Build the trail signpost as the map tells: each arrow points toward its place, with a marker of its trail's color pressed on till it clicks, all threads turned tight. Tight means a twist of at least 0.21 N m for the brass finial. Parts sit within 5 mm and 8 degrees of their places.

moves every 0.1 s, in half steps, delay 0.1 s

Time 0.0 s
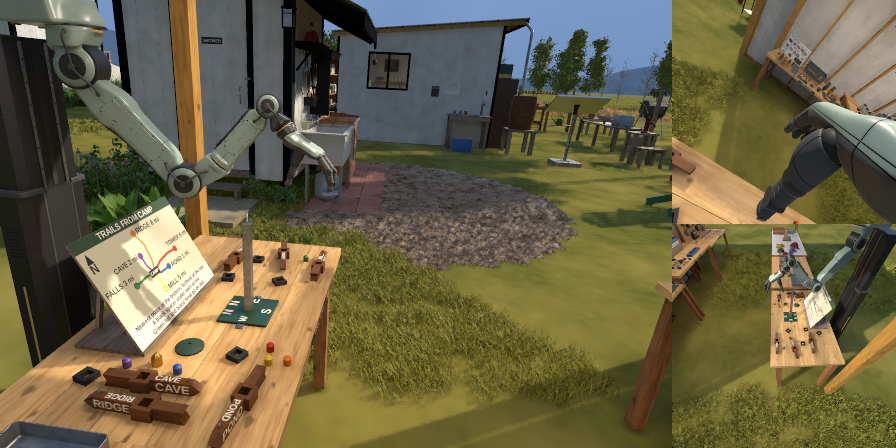C519 R482579576500600500599500487115t519487648i527625649m505626650r484626645e388579568

hold
B498500502
B494500507
B487500515
B481500522
B475499529
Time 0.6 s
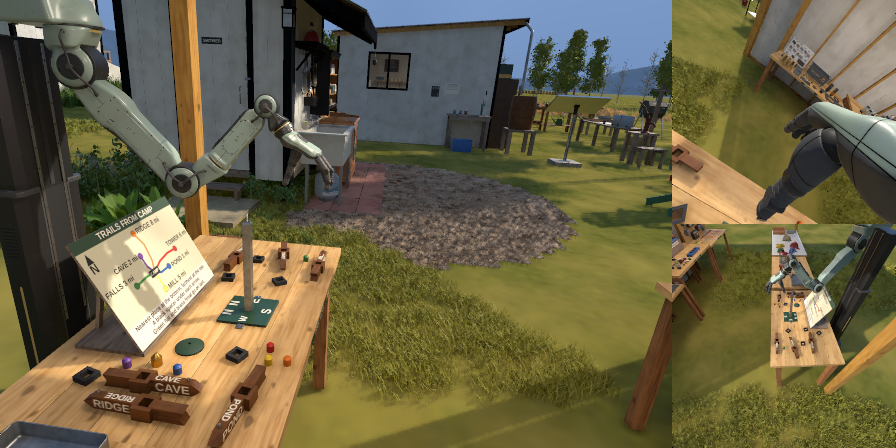C519 R479580581500600500599500490115t519487648i527625649m505626650r484626645e385579571

B469499536
R498498504 B464499540
B459498546
R496498500 B455498552
B451497555
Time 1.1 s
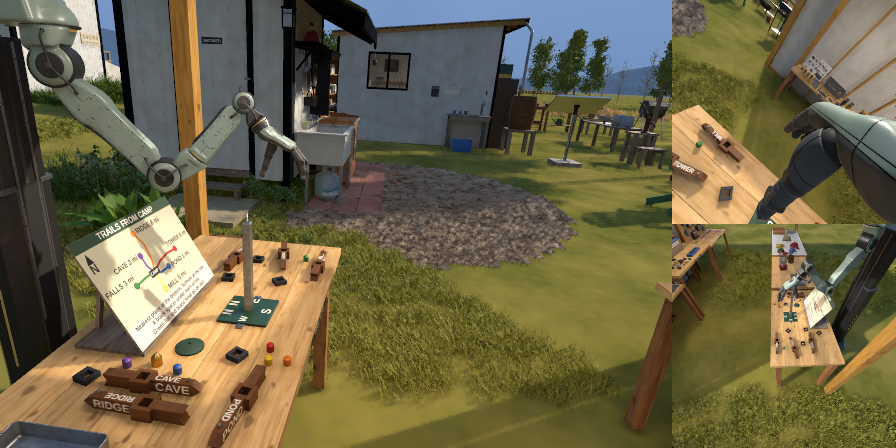C519 R454579610500600500600500506115t519487648i527625649m505626650r484626645e366579584

R496498500 B448497558
B446497560
B444497562
B443496565
B442496566
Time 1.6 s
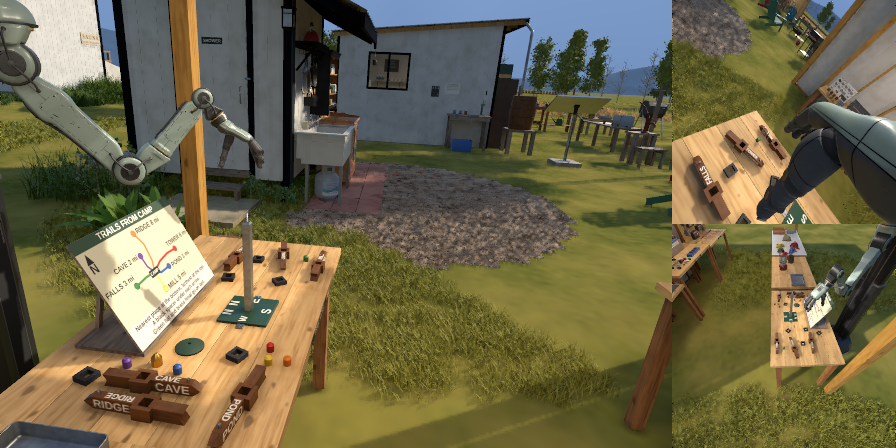C519 R408579645500600500596500529115t519487648i527625649m505626650r484626645e330579598

B442496564
B443496563
B445496562
B447497558
B449497555
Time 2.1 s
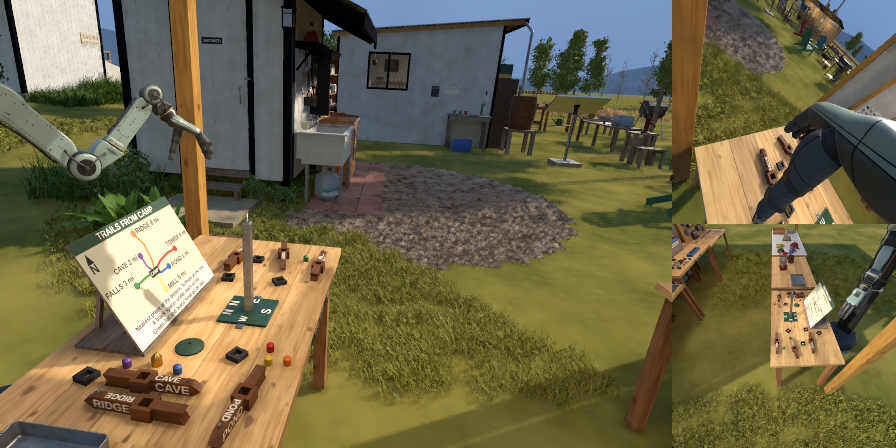C519 R352579669500600500585500552115t519487648i527625649m505626650r484626645e288579604

B453497553
B457498548
B462498541
B467498537
R506502500 B473498531
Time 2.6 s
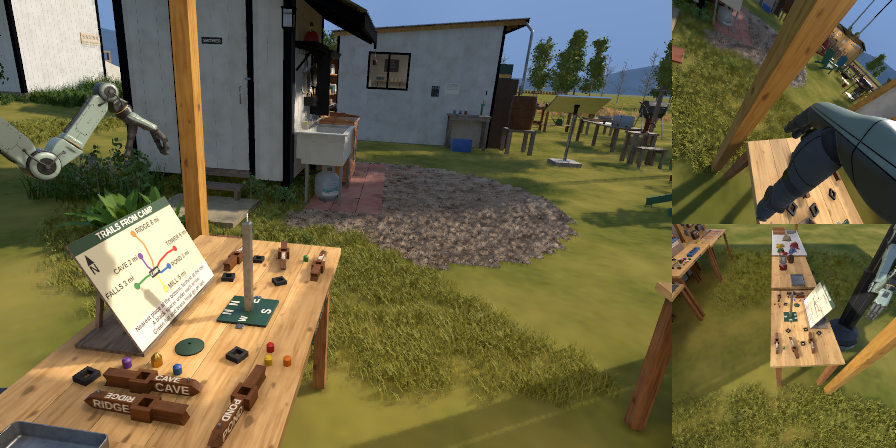C519 R307579677500600500574500568115t519487648i527625649m505626650r484626645e255580600

B478499523
B484499516
R506502500 B490499511
B497499506
B502499506
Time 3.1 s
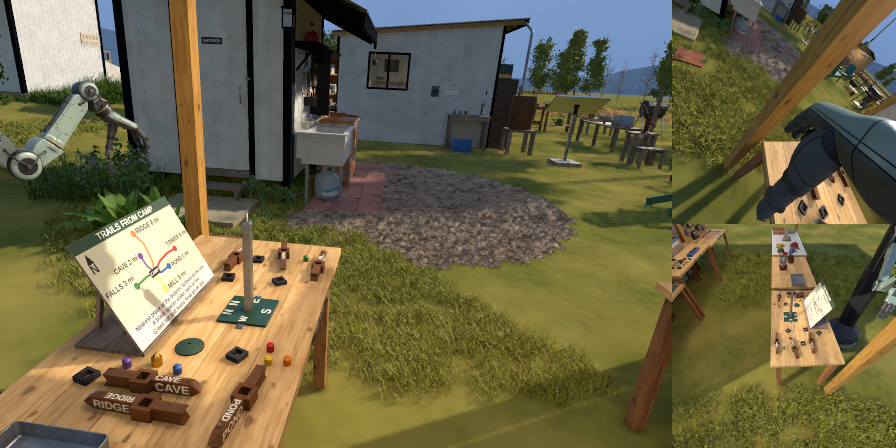C519 R291579677500600500569500573115t519487648i527625649m505626650r484626645e242580597

B507499511
B513499518
R499500501 B518500526
B522500533
R498502504 B526500538
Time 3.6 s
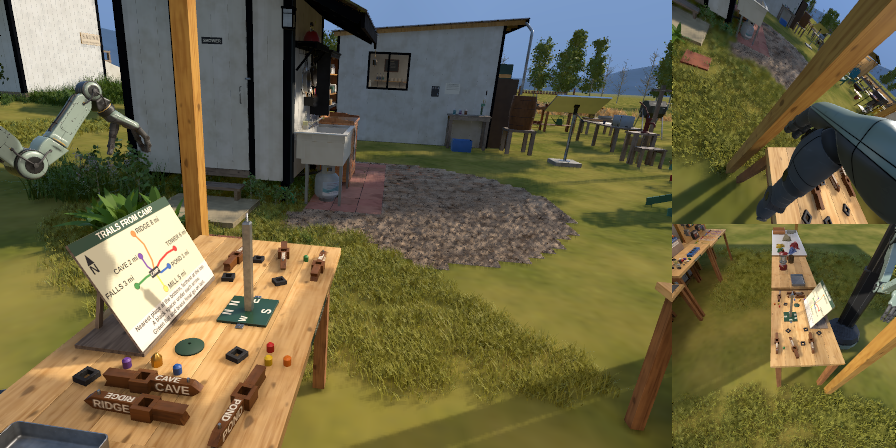C519 R288579686500600500565500576115t519487648i527625649m505626650r484626645e243580602

B530501544
B535501550
B539502553
R500502503 B542503558
B545503562
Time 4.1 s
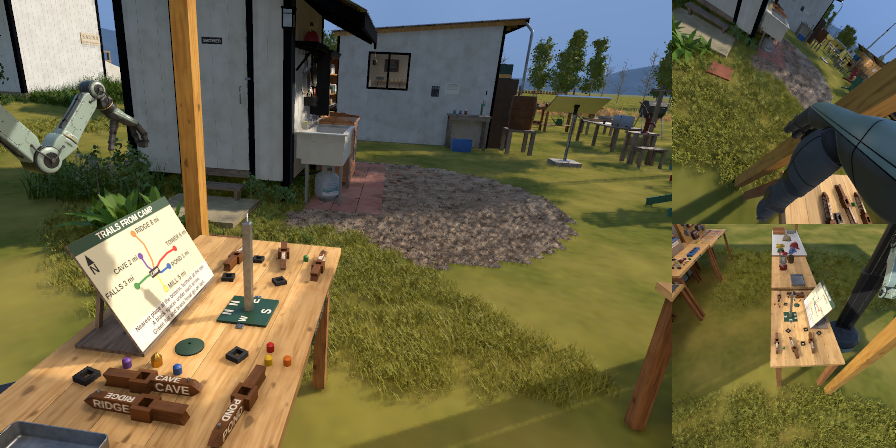C519 R273579713500600500552500585115t519487648i527625649m505626650r484626645e242580622

B548504563
R498500501 B551504566
B552504566
B554504567
B555505568
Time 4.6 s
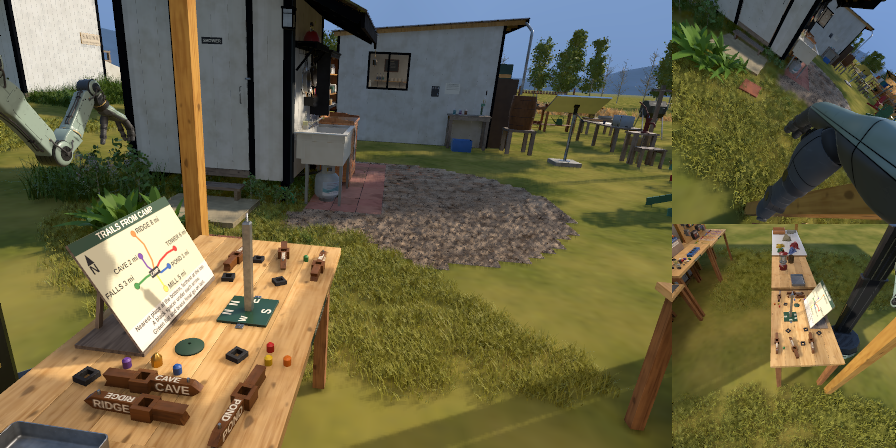C519 R242579749500600500530500595115t519487648i527625649m505626650r484626645e234579652

B556505568
B556505566
B556505564
B555504564
B553504562
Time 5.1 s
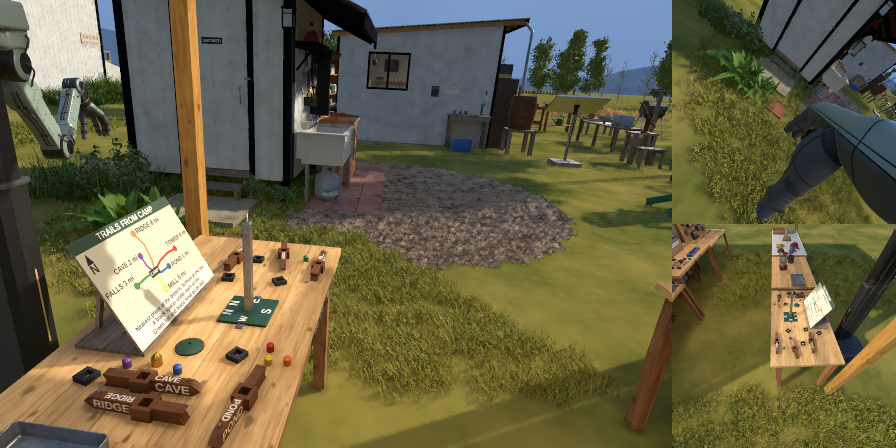C519 R204579776500600500506500600115t519487648i527625649m505626650r484626645e218579683

B552504561
B550504558
B547504555
B544503551
R500498498 B541503546
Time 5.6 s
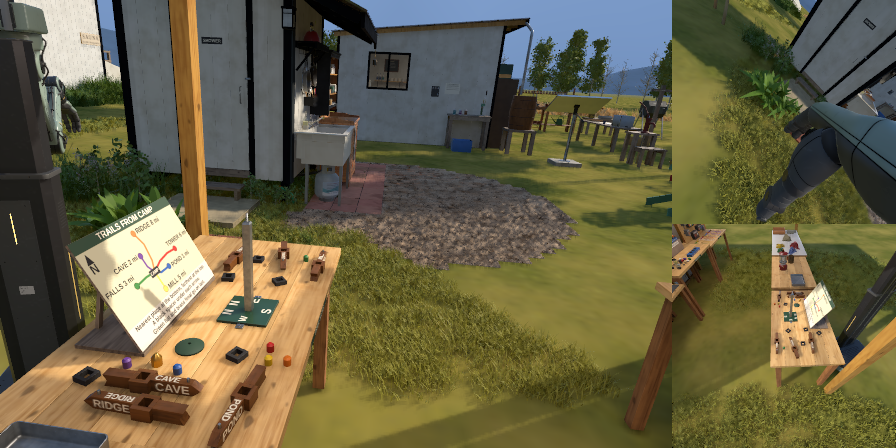C519 R160580794500600500482500598115t519487648i527625649m505626650r484626645e196579707

B538503544
B534503539
B529502532
R503498499 B525502526
B521502520
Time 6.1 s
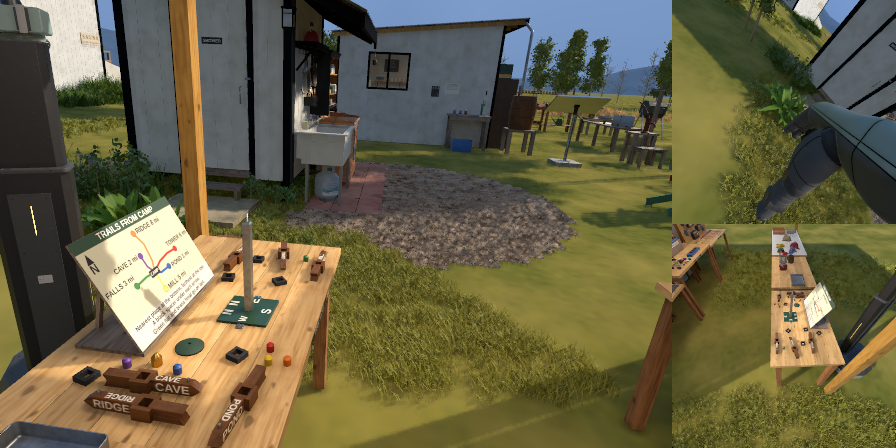C519 R124580800500600500464500593115t519487648i527625649m505626650r484626645e177579720

B516501514
R504500500 B510501509
B506501506
hold
hold
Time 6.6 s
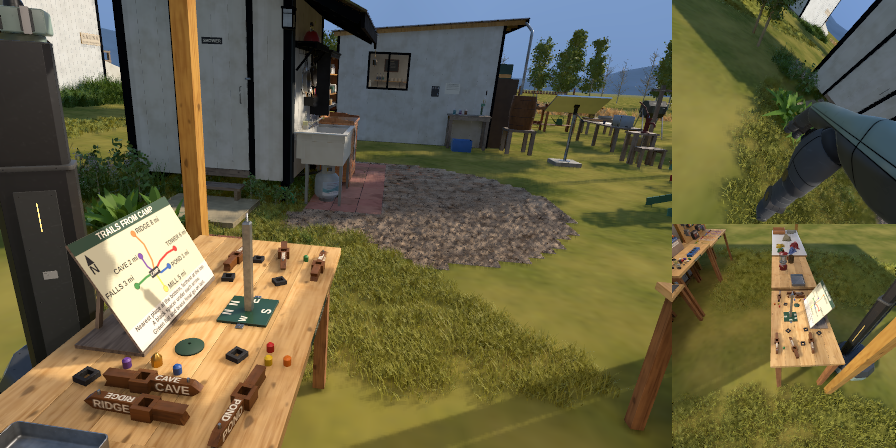C519 R116579802500600500460500591115t519487648i527625649m505626650r484626645e171580725

R500498500
hold
hold
hold
hold
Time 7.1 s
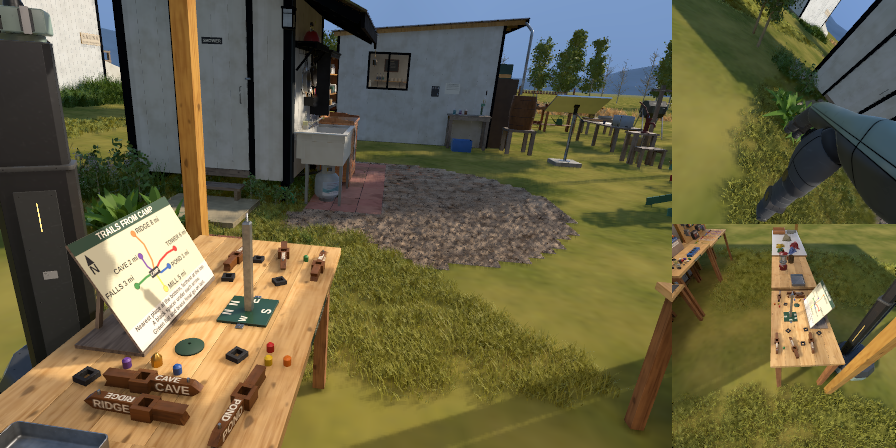C519 R115579802500600500459500591115t519487648i527625649m505626650r484626645e170579725

hold
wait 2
B500500500
B502500498
B505500495
B509500491
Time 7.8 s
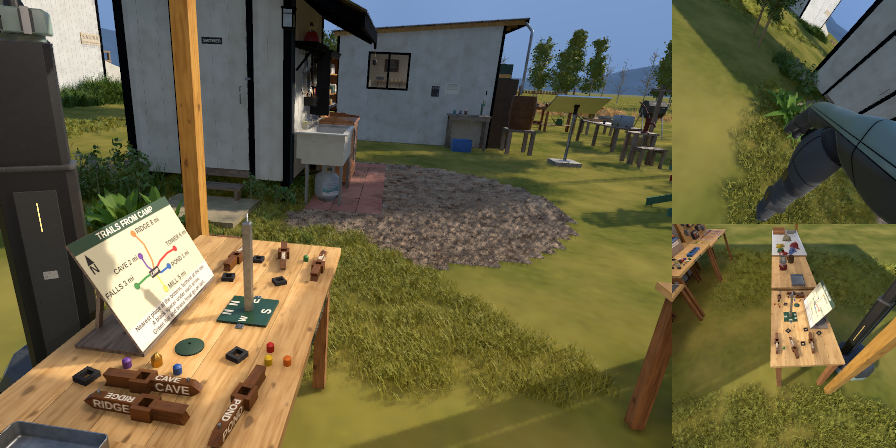C519 R115579802500600500459500591115t519487648i527625649m505626650r484626645e170579725

B512500486
B514500482
B517499479
R502500501 B520499476
B523499473
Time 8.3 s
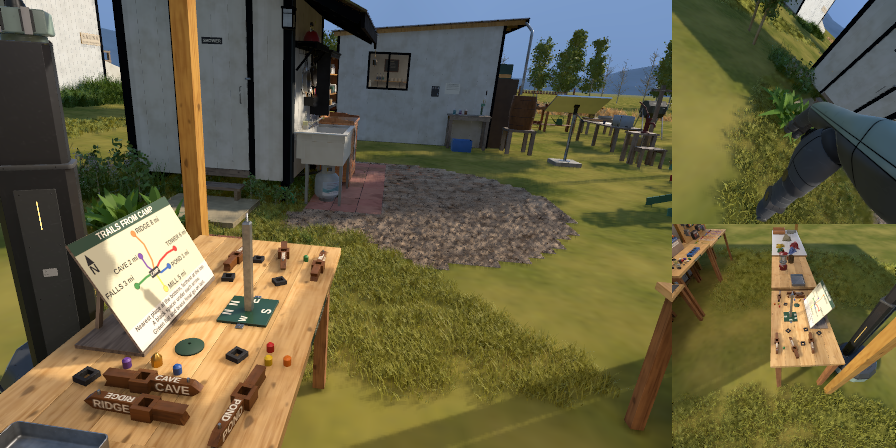C519 R117579812500600500463500593115t519487648i527625649m505626650r484626645e170579733

B525499470
B528498466
R502500501 B531498463
B534498463
R501500502 B537498462
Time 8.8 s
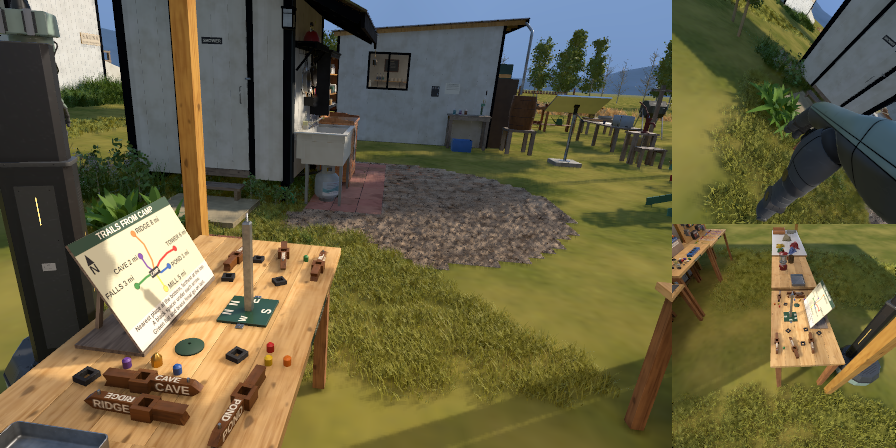C519 R128579834500600500472500596115t519487648i527625649m505626650r484626645e172580751

B539497459
B541497458
B544497459
B546497458
B548496455
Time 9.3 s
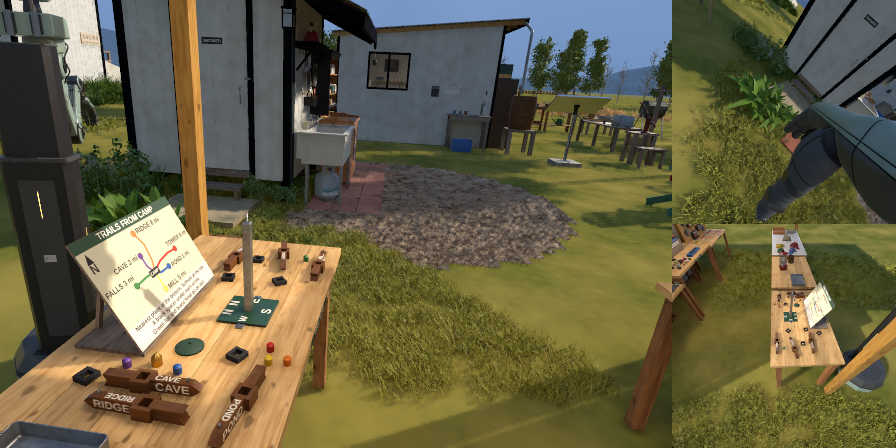C519 R147579867500600500486500599115t519487648i527625649m505626650r484626645e179579778

B550496455
B552496456
B554496455
B556496453
B557496452
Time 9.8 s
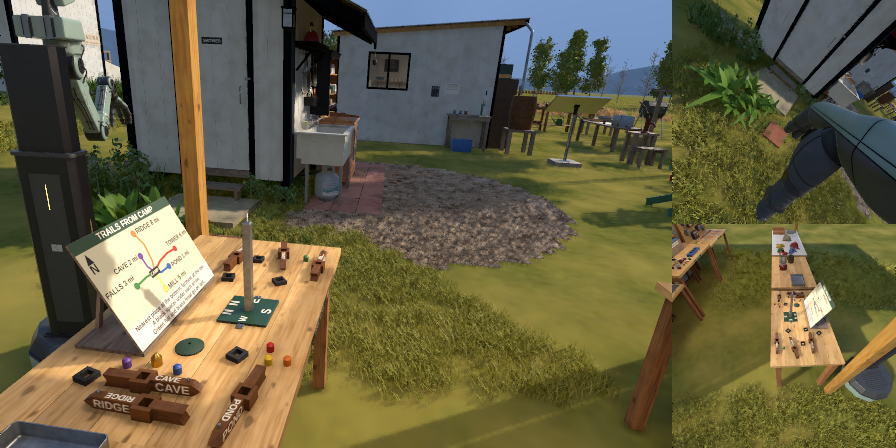C519 R179579903500600500505500600115t519487648i527625649m505626650r484626645e193579810

B558496450
B560496449
B561496447
B562496446
B563496445
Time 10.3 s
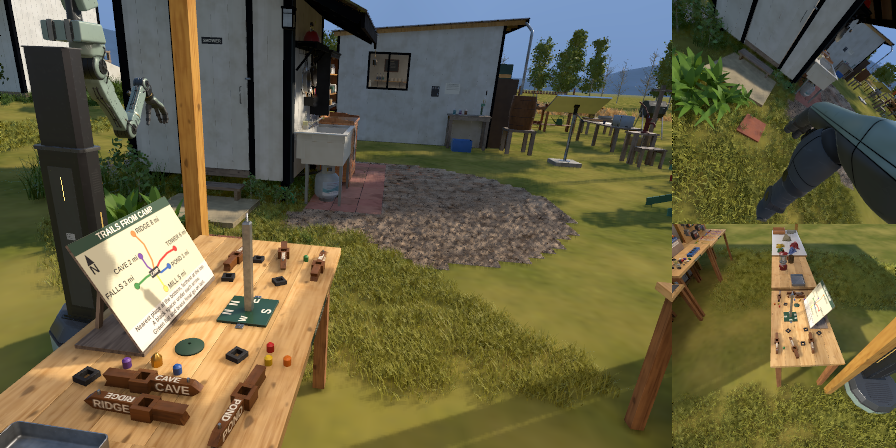C519 R221579937500600500526500597115t519487648i527625649m505626650r484626645e216579843

B564496445
R504500499 B564496444
B565496443
B566496443
B566496443
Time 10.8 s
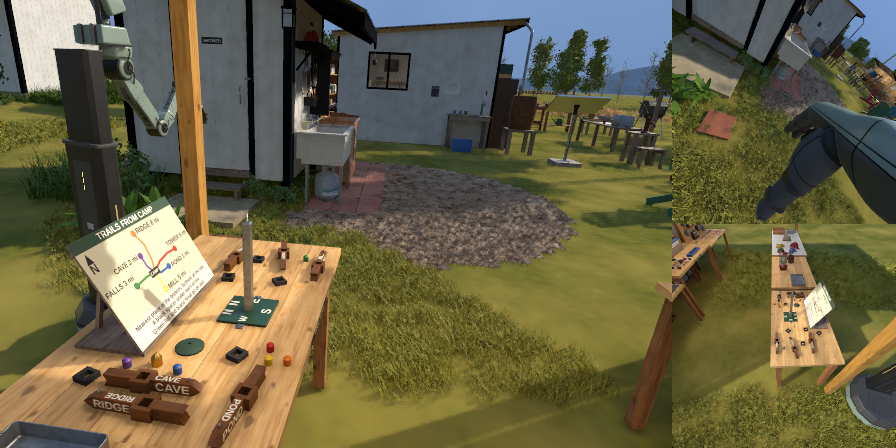C519 R276579963500600500547500588115t519487648i527625649m505626650r484626645e249579873

B566496443
B567496443
B566496444
B566496444
B566496444
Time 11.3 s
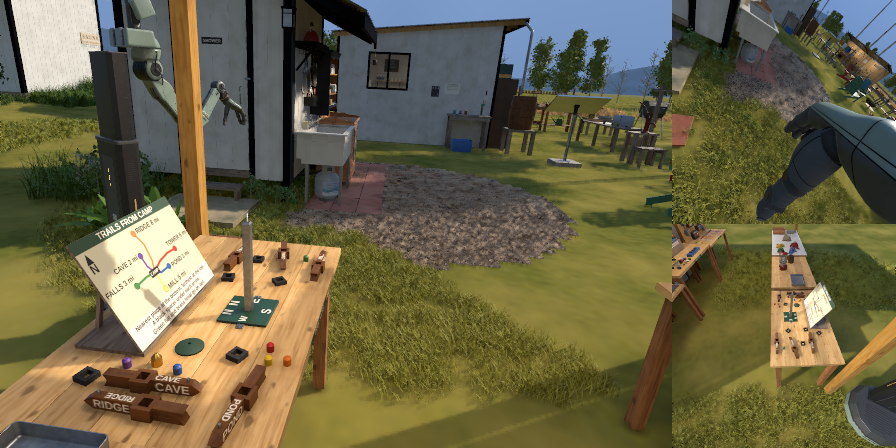C519 R336579976500600500567500574115t519487648i527625649m505626650r484626645e289579895

B565497444
B565497445
B564497445
B563497444
B562497445
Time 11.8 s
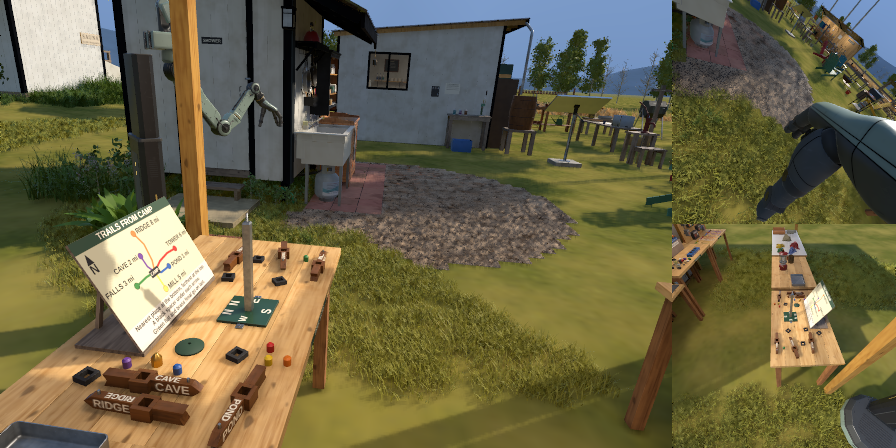C519 R397579976500600500582500557115t519487648i527625649m505626650r484626645e332579907

B562497446
B560497448
B559497449
B557497450
R498498499 B556497451
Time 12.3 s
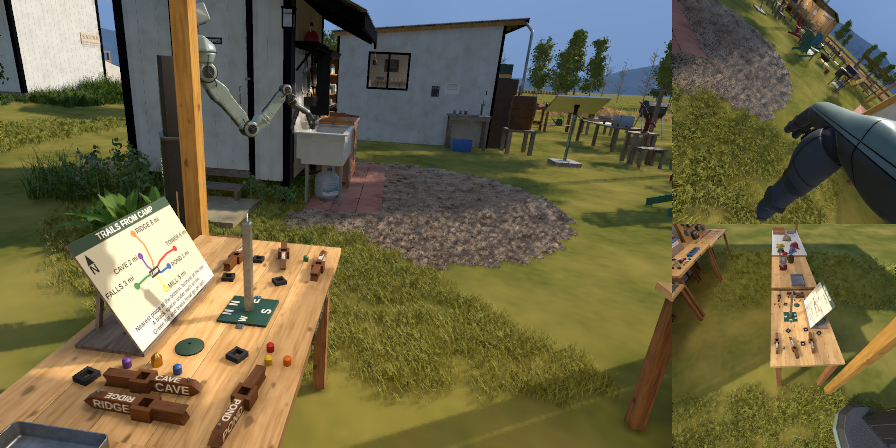C519 R452579962500600500593500538115t519487648i527625649m505626650r484626645e373579909

B554498453
B552498455
B550498455
B549498457
B547498460
